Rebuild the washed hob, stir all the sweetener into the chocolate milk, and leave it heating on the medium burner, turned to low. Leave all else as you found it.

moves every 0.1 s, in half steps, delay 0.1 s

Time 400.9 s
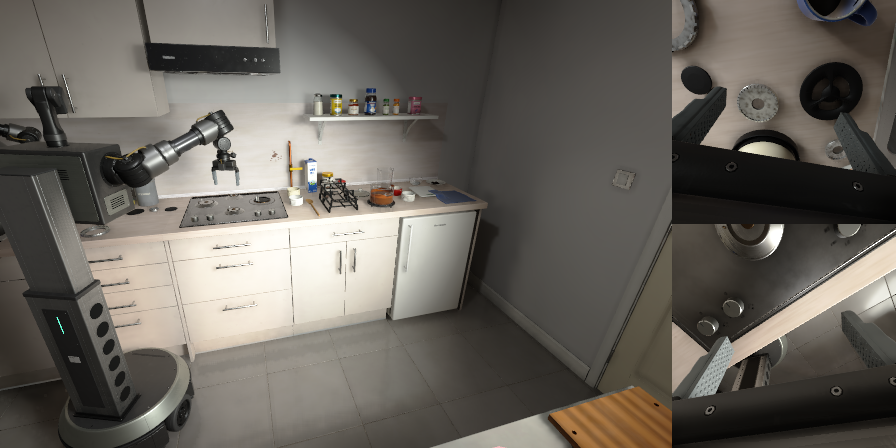C523 R353623667500600500600500491110e372539611 L140632638500600500400500509110e103534598

hold
R500506500 L500506500
R500520500e500518500 L500520500e500518500
R500538500e500538500 L500538500e500538500
R500550500e500550500 L500550500e500550500
R499550502e500550500 L500550500e500550500
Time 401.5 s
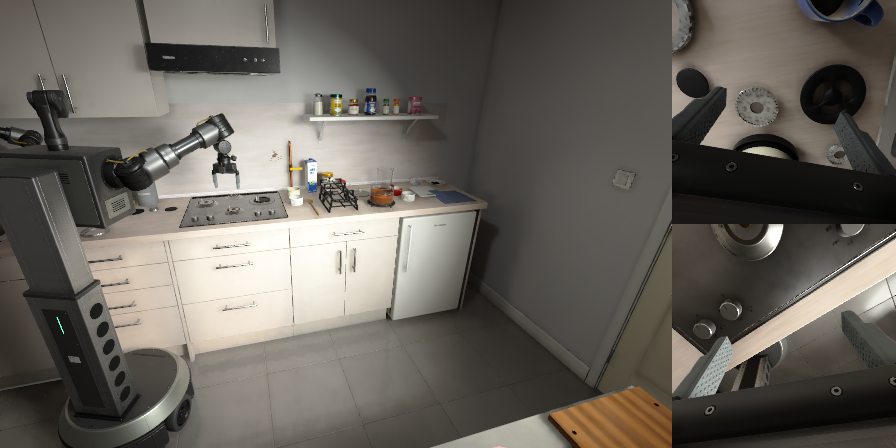C523 R353628667500600500600500491110e372543611 L140637638500600500400500509110e103538598

R500544500e500546500 L500544500e500546497
R500528500e498532499 L500528500e500534497
hold
hold
R500500497
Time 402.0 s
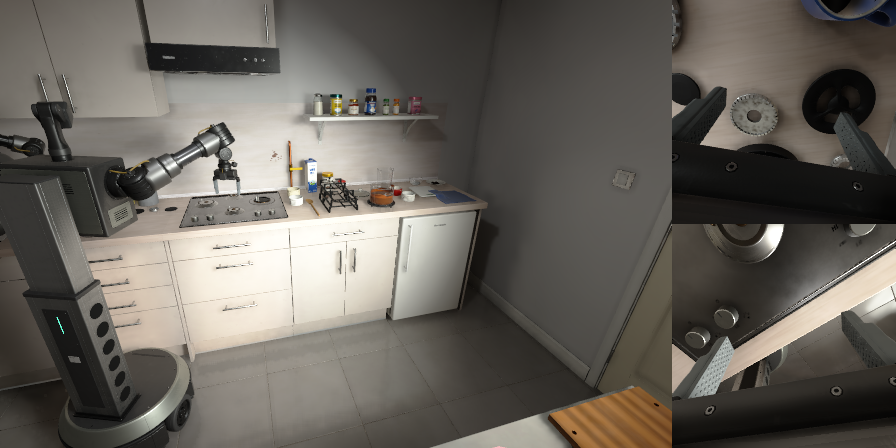C523 R353636667500600500600500491110e372552611 L140645639500600500400500509110e103547598

hold
hold
hold
B497500495
B491500486
B483500473
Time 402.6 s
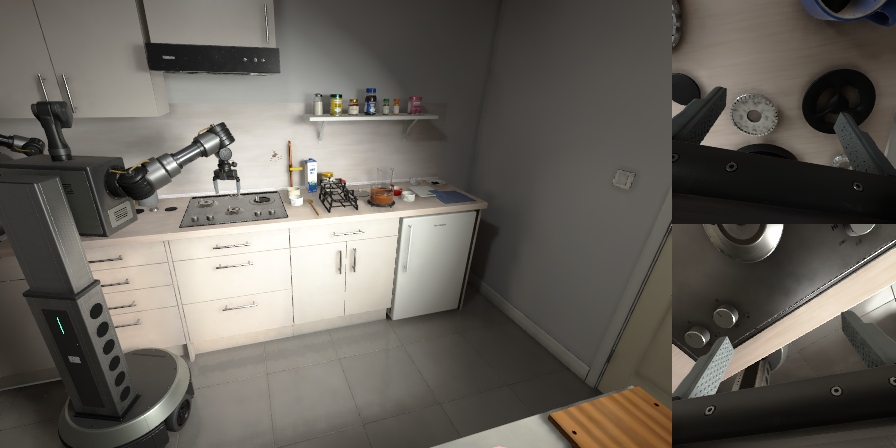C523 R353636667500600500600500490110e372552610 L140645639500600500400500510110e103547598

R505498494 L504498495 B476501461
B470501451
R505498494 B464502442
L501498498 B459502435
R500498497 L500500500 B455503427
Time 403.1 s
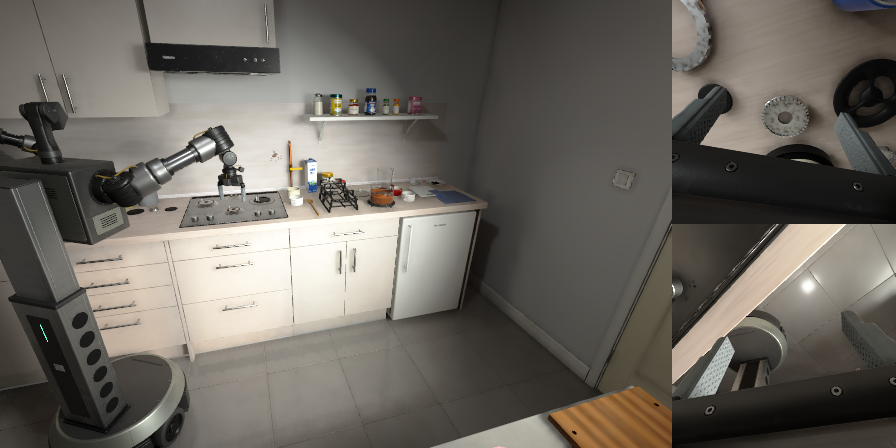C523 R369636637500600500597500476110e379552578 L155645640500600500403500524110e112547605

B451503423
B449504419
B448504417
R498498496 B448504417
B449504421
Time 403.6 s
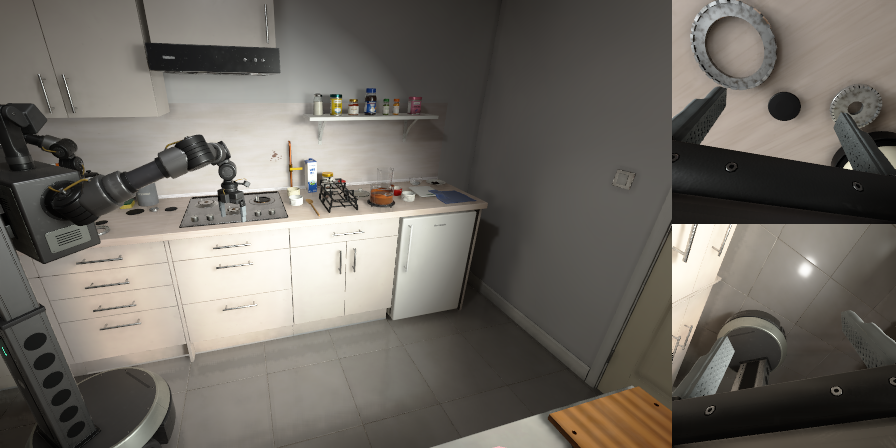C523 R387636572500600500586500450110e380552513 L182645636500600500413500550110e131547615

B451504424
R498500503 B454504427
B459503436
B463502444
R499500504 B469502453
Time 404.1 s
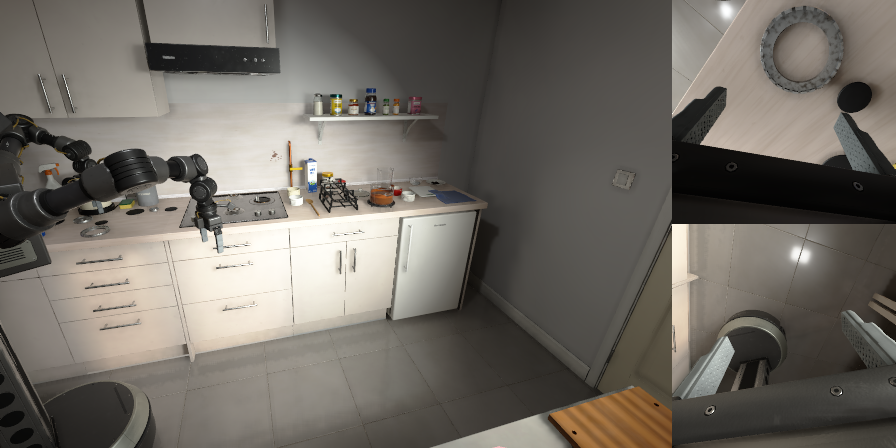C523 R386636508500600500570500428110e363552453 L205645625500600500430500572110e151547619

B476502461
R501500506 L498502503 B483501472
B490501486
R502502507 L499502504
hold
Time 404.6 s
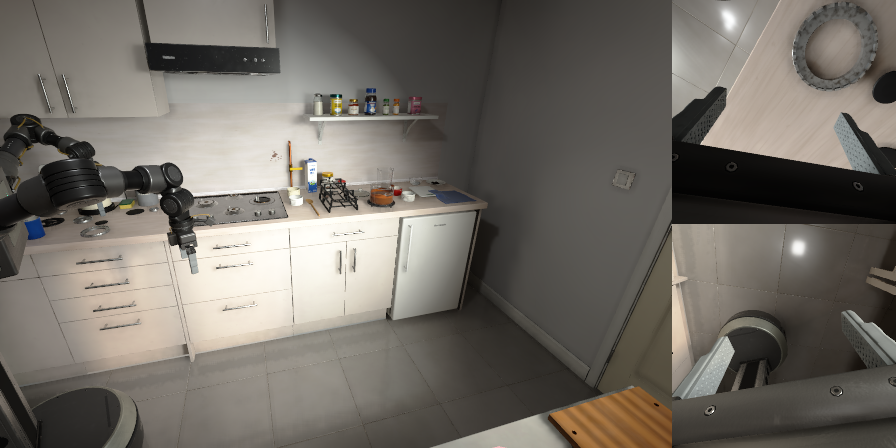C523 R379636480500600500560500420110e350552428 L214645617500600500440500580110e159547618

hold
hold
hold
hold
hold
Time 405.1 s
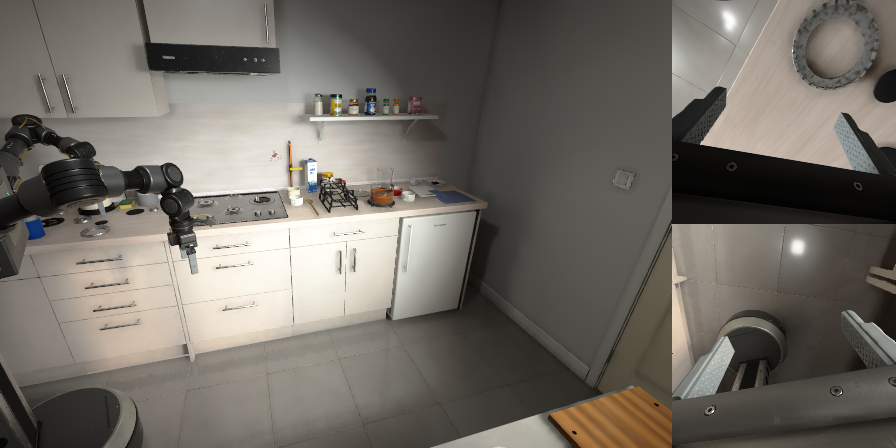C523 R379636480500600500560500420110e350552428 L214645618500600500440500580110e159547618

R500500503
hold
hold
hold
L478502513500494500500 B500500500
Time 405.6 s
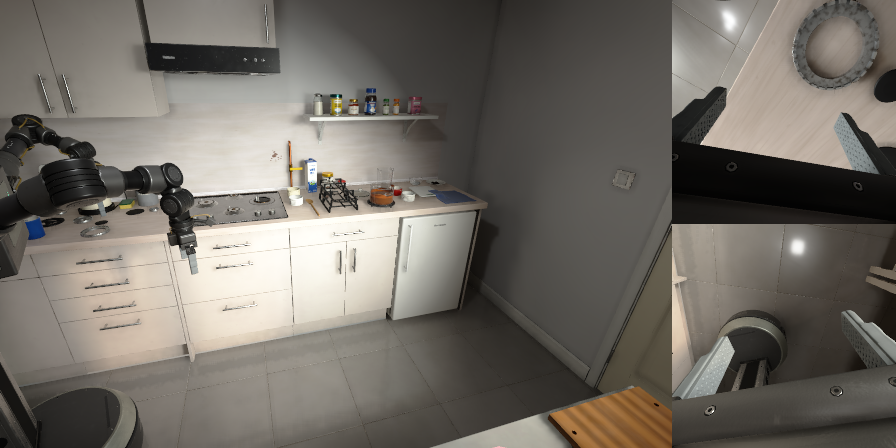C523 R379636480500600500560500420110e350552428 L214645618500600500440500580110e160547618

L453504532500486500500
L422508554500476500500e416544489
L400512565500470500500e413530476
L387516573500466500500e413524469
L387516573502464501500e420522467
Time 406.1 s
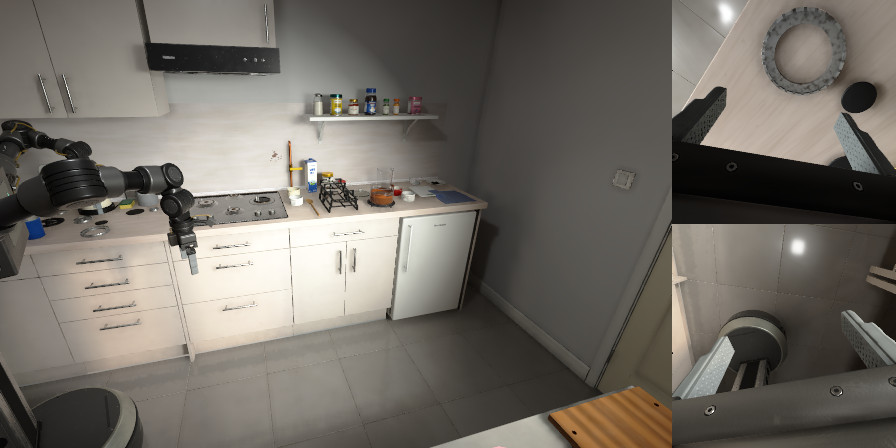C523 R379636480500600500560500420110e350552428 L201646627500600500429501571110e146554616

L389518574502464501500e433524469
L389520574502466501500e451512473
L388524575500466503500e466504479
L386526574500464503500e478502486
L389534574502466501500e486512495
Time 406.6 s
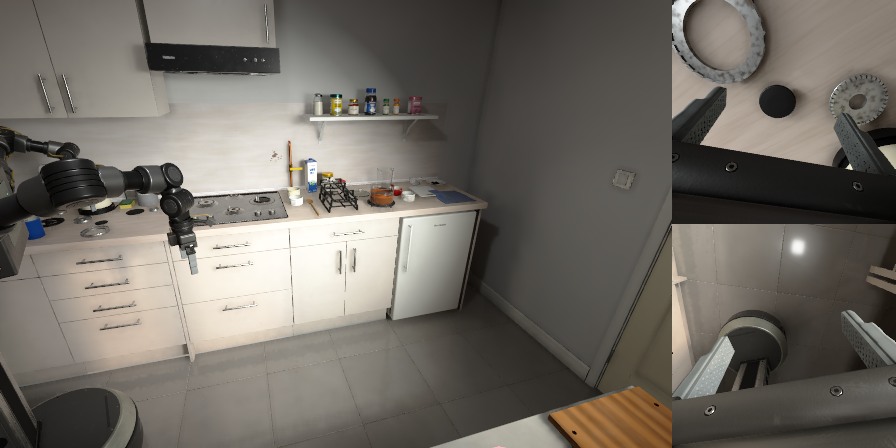C523 R379636480500600500560500420110e350552428 L174651644501600499412501547110e131558609

L398538568502468501500e492520501
L420542552502476501500e497528508
L446540535502484501500e501524508
L474526518
hold
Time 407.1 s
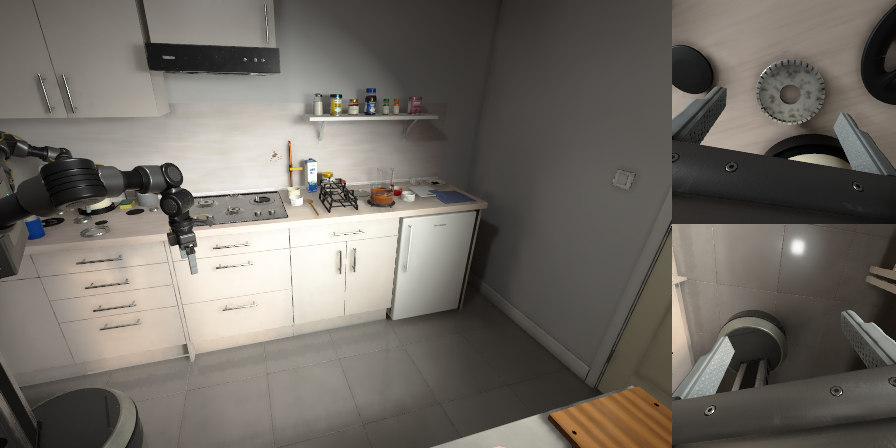C523 R379636480500600500560500420110e350552428 L153661659501600499403501526110e129563609

hold
hold
hold
L500520503
L500540503500498500500
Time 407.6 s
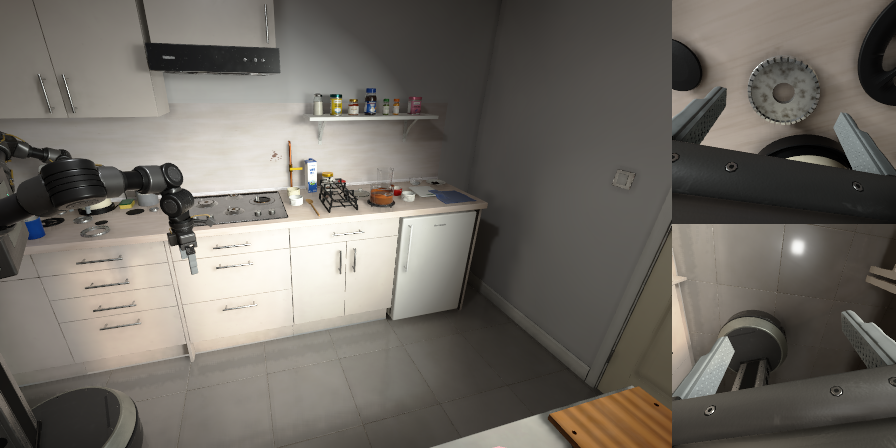C523 R379636480500600500560500420110e350552428 L151662659500600500403500525110e129563609

L502550501
L500544503
L502536501
L500528500502500501500
L500516497
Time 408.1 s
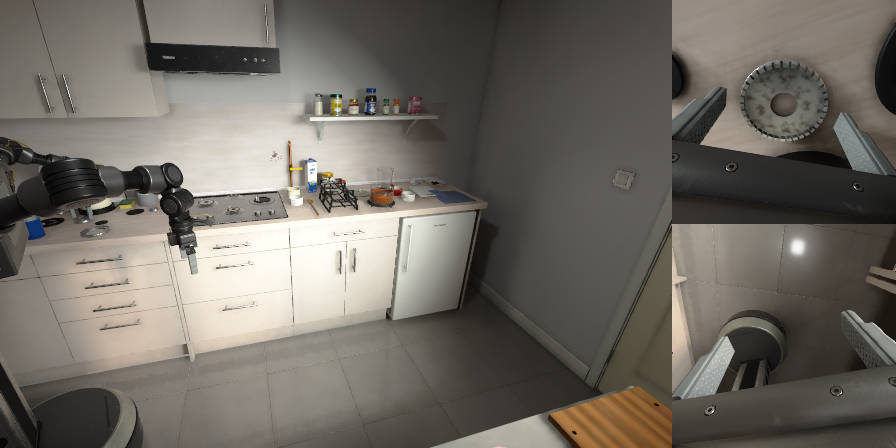C523 R379636480500600500560500420110e350552428 L152672660500600500403500524110e129571611

L498506499
L500500500
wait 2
L500500500500500500460
L500500500500500500460
L500500500500500500460
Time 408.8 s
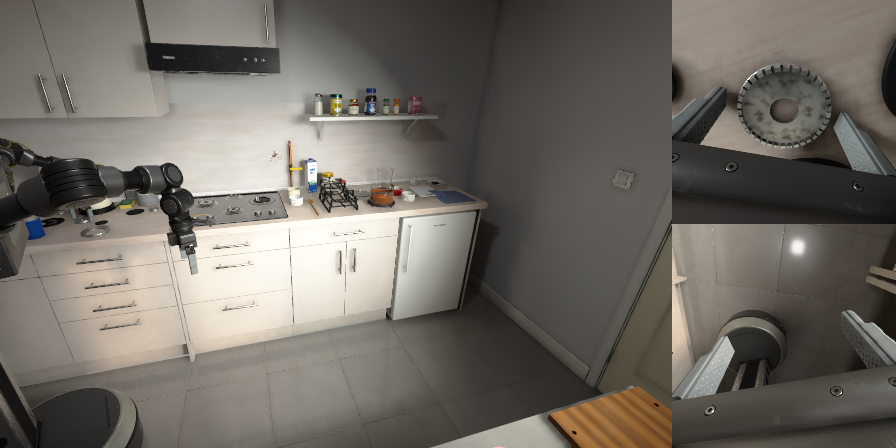C523 R379636480500600500560500420110e350552428 L152674660500600500403500524110e129572612

L500500500500500500460
L500500500500500500460
L500500500500500500490
L500490500500500500490
L500472500500500500490
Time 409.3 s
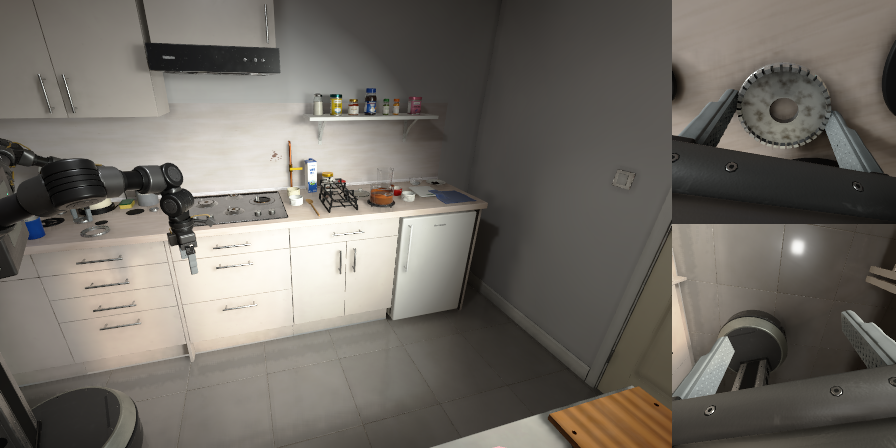C523 R379636480500600500560500420110e350552428 L152674660500600500403500524089e129572612

L501444498
L501418496
L501400486500506500500
L501390468500512500500
L501392448500522500500
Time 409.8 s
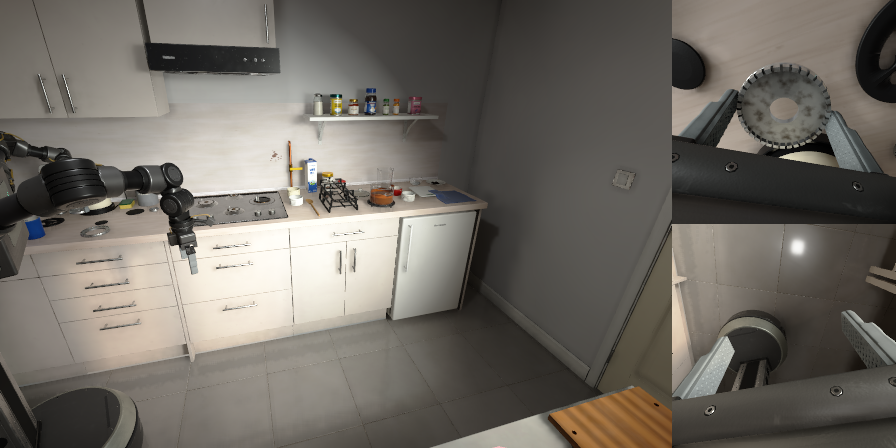C523 R379636480500600500560500420110e350552428 L152660659500600500403499525089e128562609

L500400427498528499500
L499414409498536499500
L501426400498540499500
L500444407497536500500
L502462428497528500500
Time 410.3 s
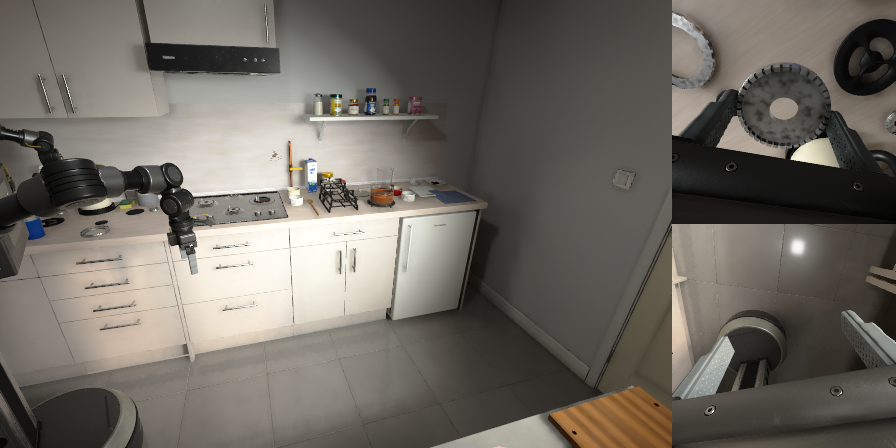C523 R379636480500600500560500420110e350552428 L152635639500600501414500551089e122542592

L501480456498518499500
L502494481500510500500
L501500496
hold
hold
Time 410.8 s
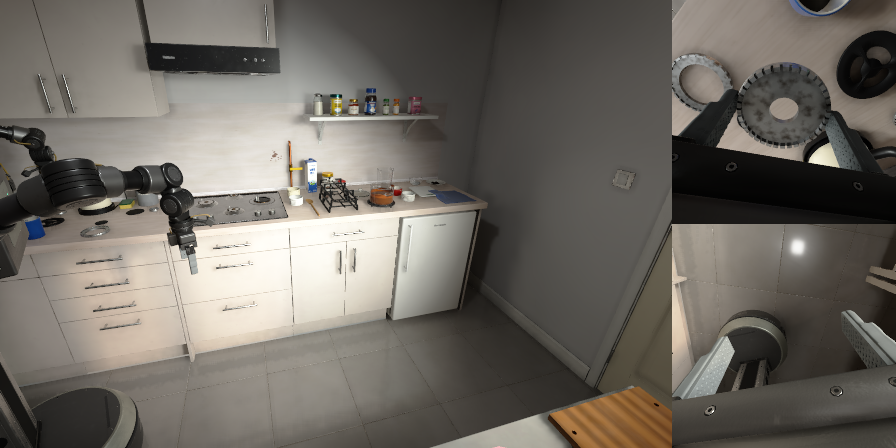C523 R379636480500600500560500420110e350552428 L152632631500600500420500560089e120536584

hold
B506500495
B516500486
B528499474
R509506502 B539499463
L512500504 B549498454
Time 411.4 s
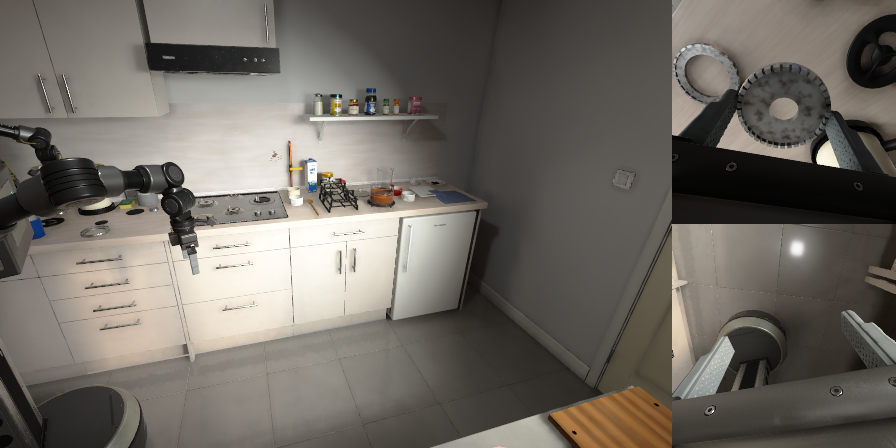C523 R383635478501600500558500418110e353552427 L161632636500600501422500563089e128536590

L509498502 B558497448
L507498500 B563496443
B568496440
R501502498 B569496440
B568496441
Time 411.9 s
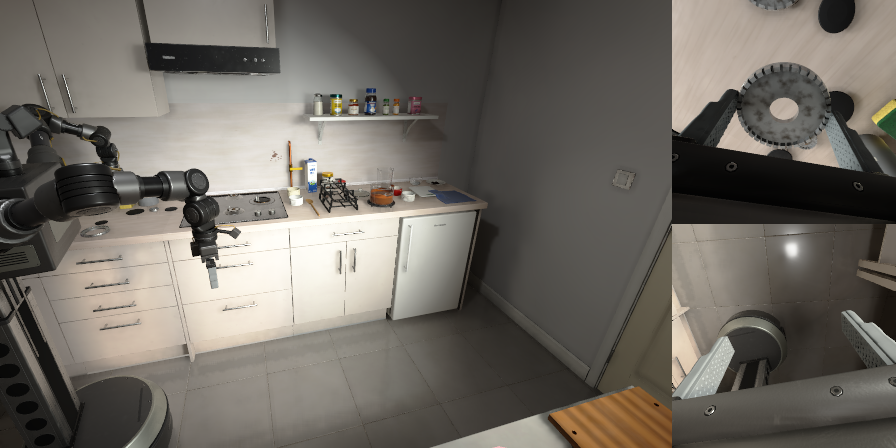C523 R407636460500600500541500409110e367552416 L220632658500600500436500577089e178536620

B567496441
B563496445
B556497451
B548498459
B539498467
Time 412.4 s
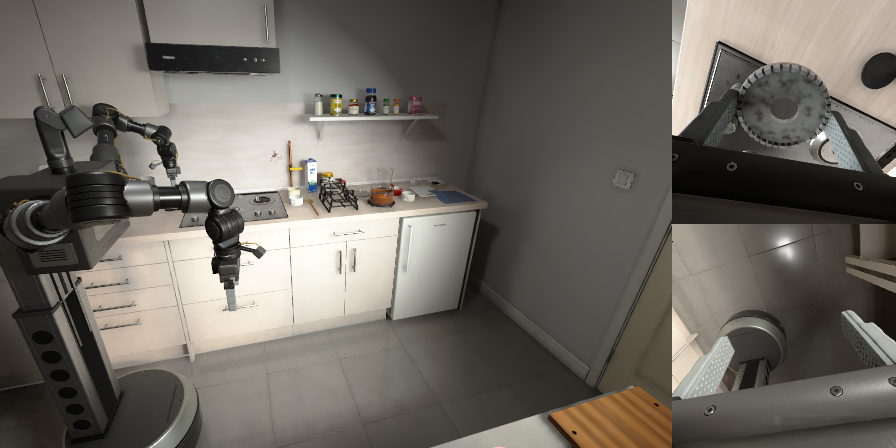C523 R429636437500600500521500402110e380552402 L287632669500600500453499588089e237536640

R494496501 L493498500 B528499476
B515499487
R495496504 L488498499
R493494502
hold
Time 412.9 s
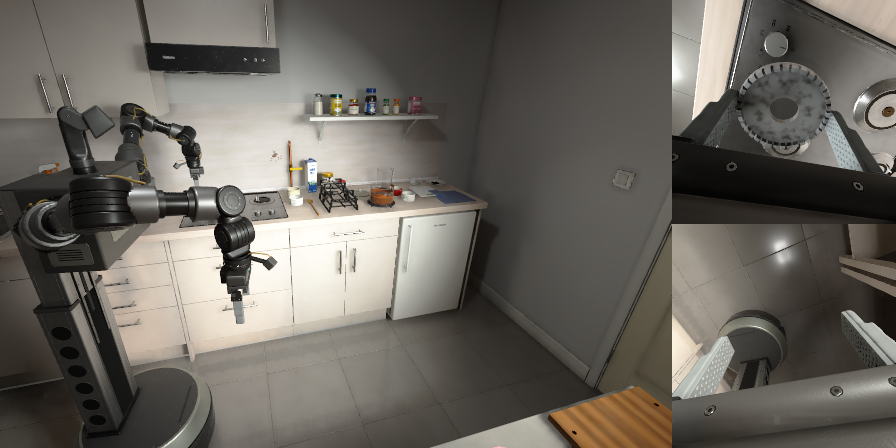C523 R437637428499600500514500401110e385552396 L311632670499600501459499591089e259536644

hold
L506498499
hold
hold
hold
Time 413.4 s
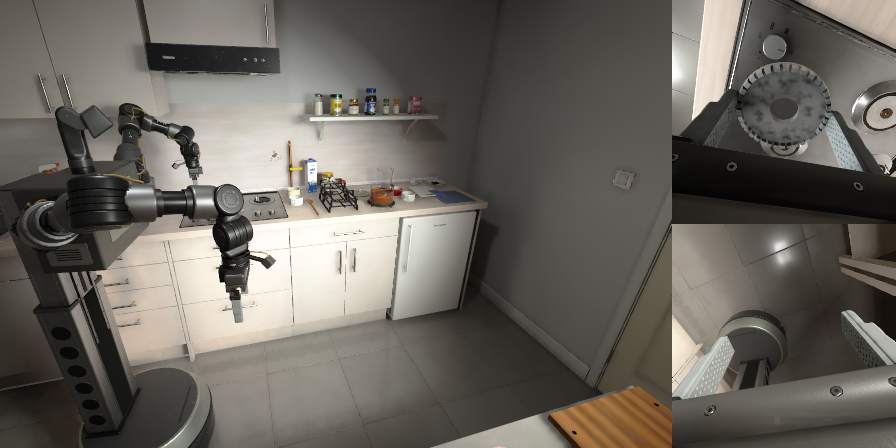C523 R436636428500600500514500401110e385552396 L311632670500600501459499591089e259536644

hold
hold
hold
L496502522500504500500 B500500500
L489506547500510500500
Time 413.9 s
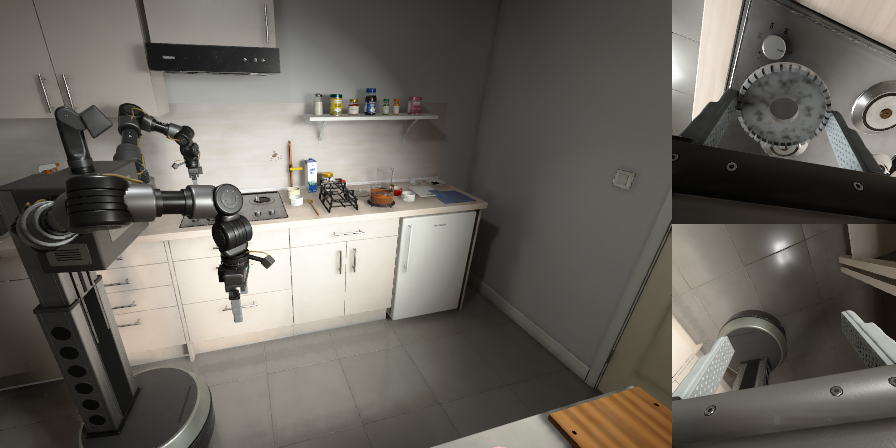C523 R436636428500600500514500401110e385552396 L310632670500600501459500591089e259536644

L481512581500516500500
L477518603500520500500
L475522619500522500500
L475524619502522501500
L473526618503524500500
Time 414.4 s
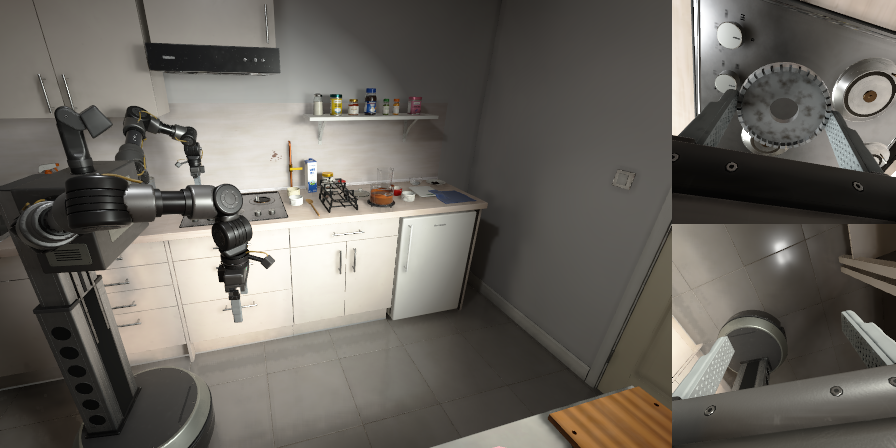C523 R436636428500600500514500401110e385552396 L306634686500600500470500595089e264540649

L473530618503524500500
L475536616502522501500
L477546613502522501500
L481560598502518501500
L485568576503514500500
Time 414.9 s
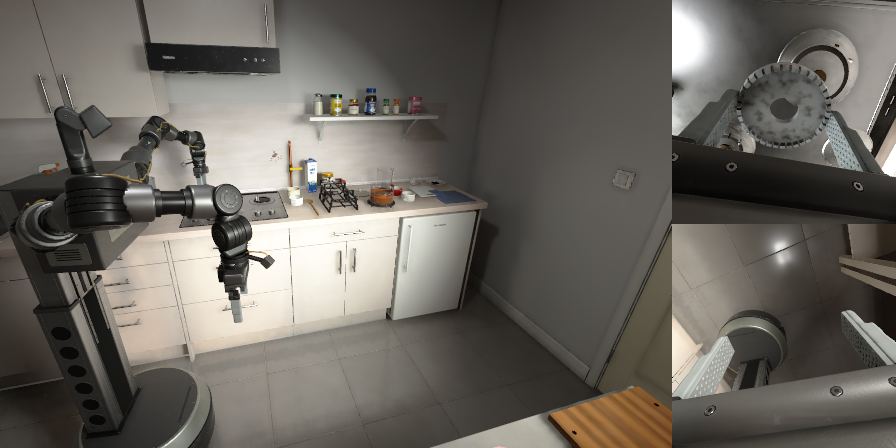C523 R436636428500600500514500401110e385552396 L300643717500600500491500600089e281553659

L489566544503508500500
L494554518
L499532502500502500500
hold
L501500498500500500500
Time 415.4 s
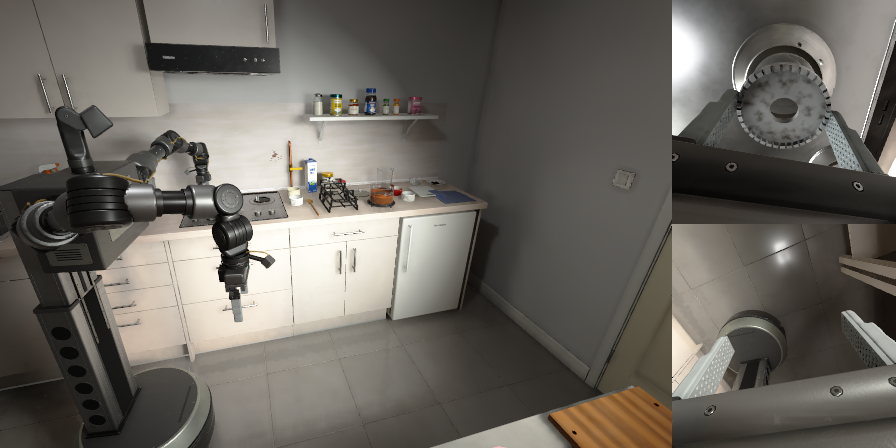C523 R436636428500600500514500401110e385552396 L297657728500600500498500600089e288568663

hold
hold
hold
L497514500
L497532500
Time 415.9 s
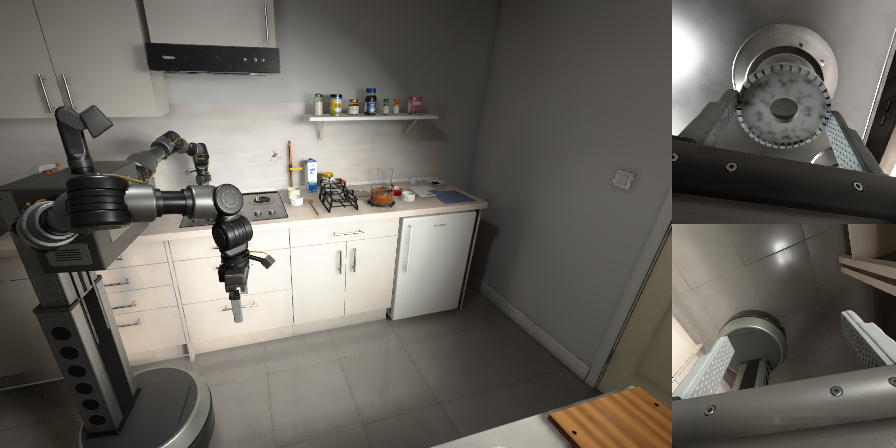C523 R436636428500600500514500401110e385552396 L297658728500600500498500600089e289568664

L496544502
L496542502
L497532500
L498522499
L500516500
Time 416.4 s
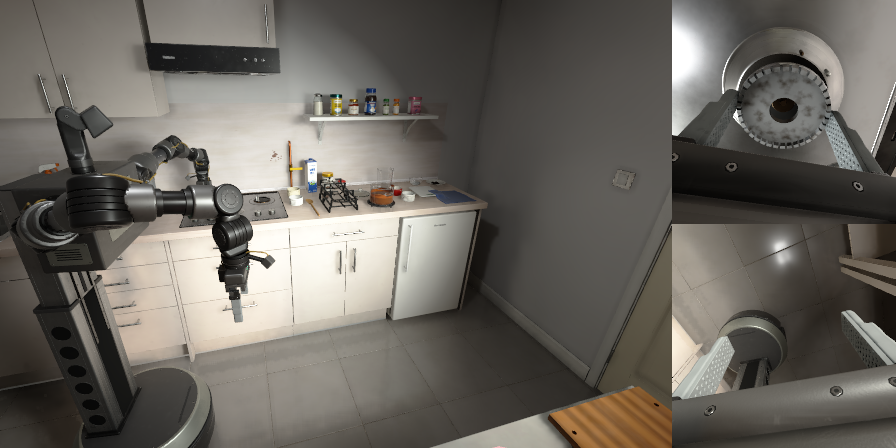C523 R436636428500600500514500401110e385552396 L296666728500600500498500600089e289574665

L500512500
L500508500
hold
hold
hold
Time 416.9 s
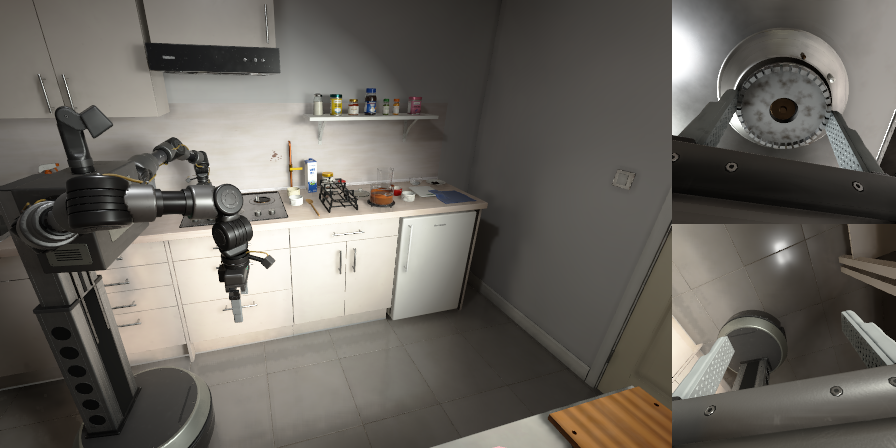C523 R436636428500600500514500401110e385552396 L296669728500600500498500600089e289576665

L501500498500500500513
hold
L501498498
hold
hold
hold
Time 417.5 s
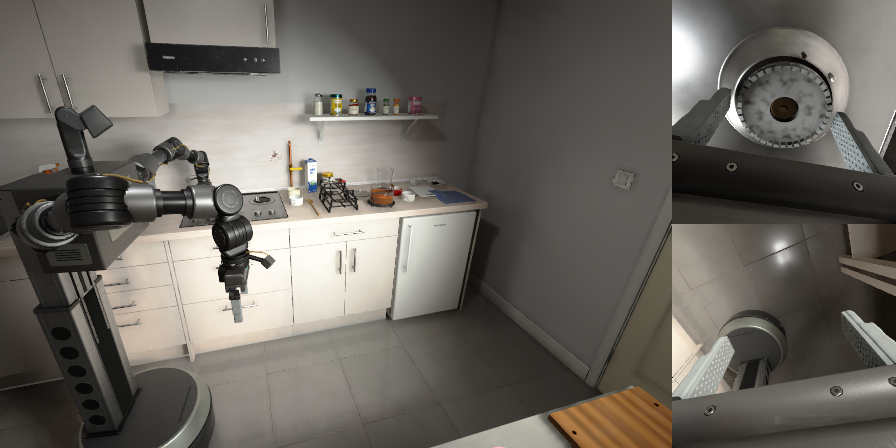C523 R436636428500600500514500401110e385552396 L296669728500600500498500600102e289576665

L498486499
L500462500
L494436498500500500474
L480422493500498500500
L456430482500496500500e456434485
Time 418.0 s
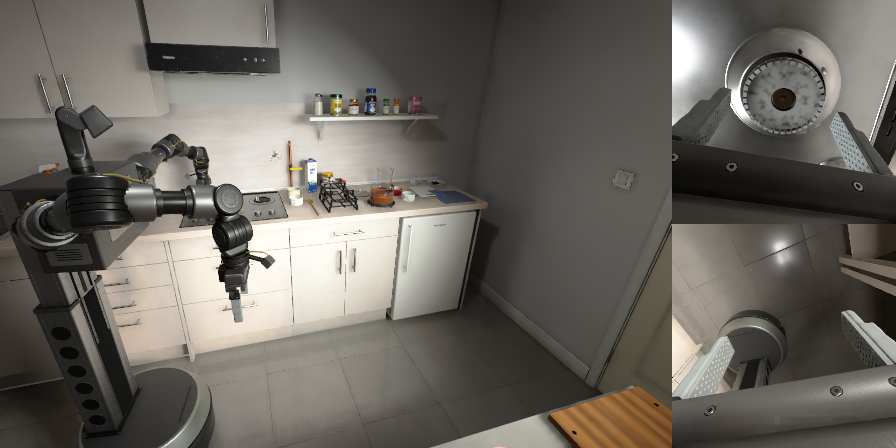C523 R436636428500600500514500401110e385552396 L296661728500600500498500600096e288572664

L432452474500494500500e440432480
L413474466500490500500e428438476
L399486461500488500500e419454474
L384494455500488500500
L373502452499488502500
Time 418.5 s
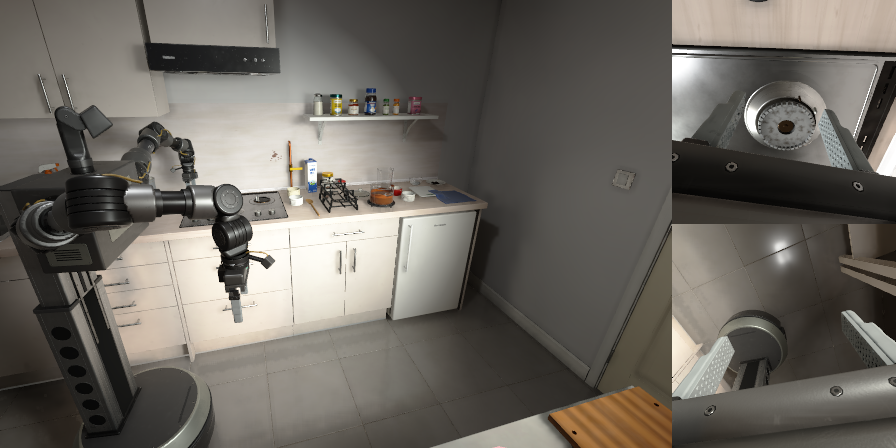C523 R436636428500600500514500401110e385552396 L277652721500600501491499600076e273558659

L370506449497486500500
L370510449497486500500
L372514450500486500500
L373522452500486500500
L379528454500486500500
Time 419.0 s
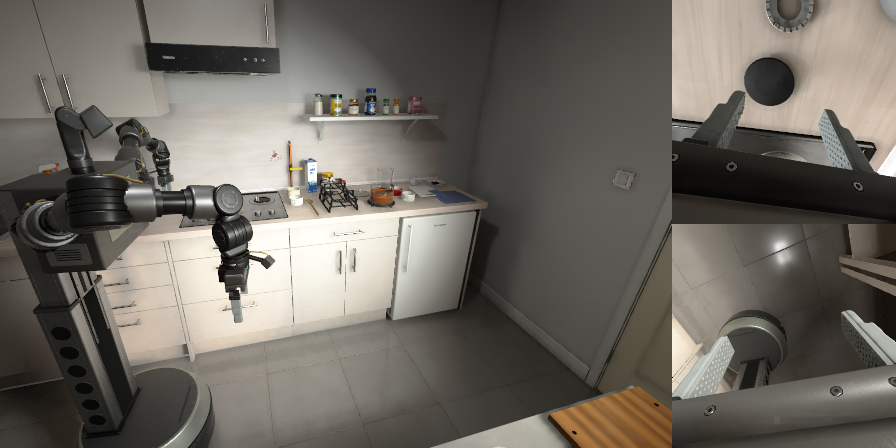C523 R436636428500600500514500401110e385552396 L249654710500600500481500598076e252553650

L405536463499490502500
L435538476499494502500
L468530489
L488514496
hold
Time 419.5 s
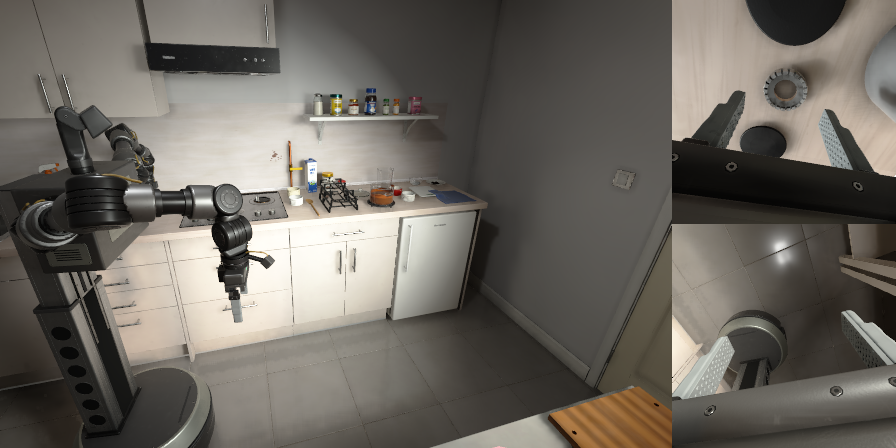C523 R436636428500600500514500401110e385552396 L228662702501600500473501596076e241558646

hold
hold
hold
L499520502502498501500
L499540502
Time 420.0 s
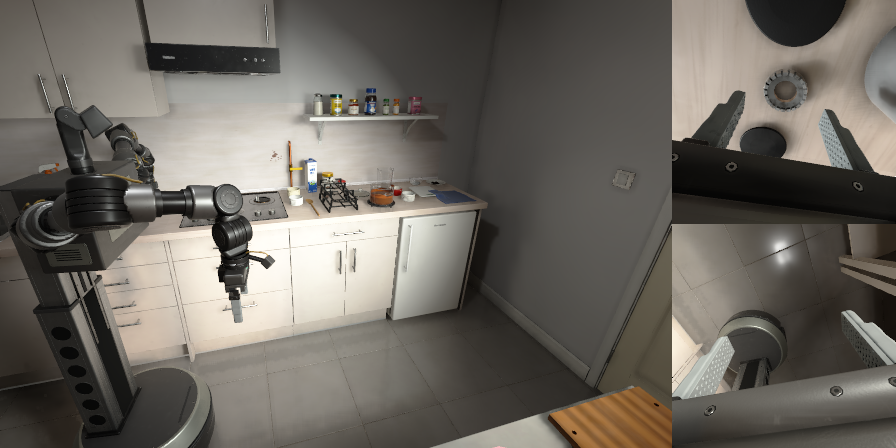C523 R436636428500600500514500401110e385552396 L228662701500600500473500596076e241558646

L499548502
L499542502
L500534500
L500528500
L500516500
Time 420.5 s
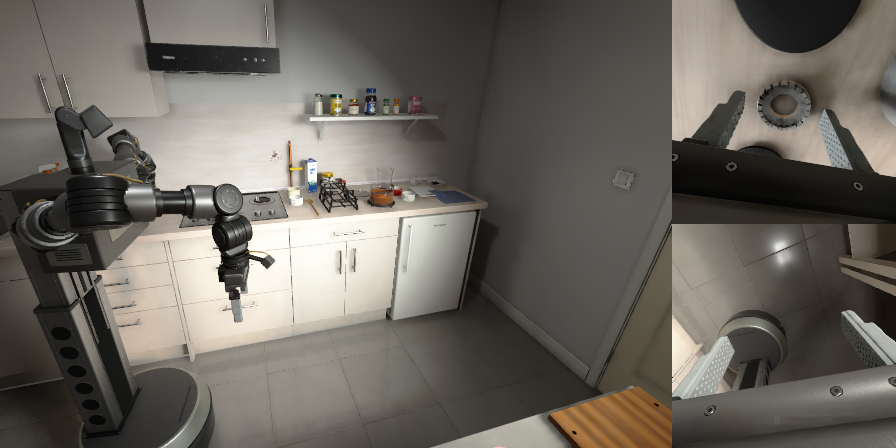C523 R436636428500600500514500401110e385552396 L228673702500600500472500596076e240565648

hold
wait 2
L500498500500500500460
L500500500500500500460
L500500500500500500460
L500500500500500500460
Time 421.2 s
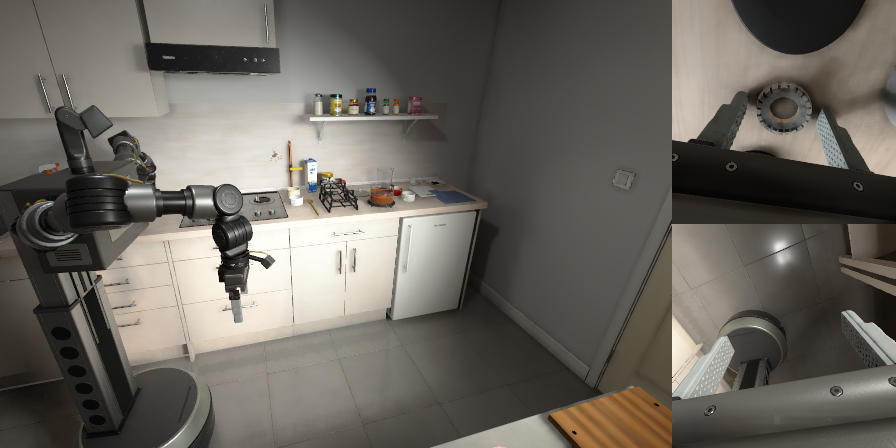C523 R436636428500600500514500401110e385552396 L228674702500600500472500596070e240567648

L500500500500500500490
L500500500500500500490
L498488499500500500490
L498466499
L502444501
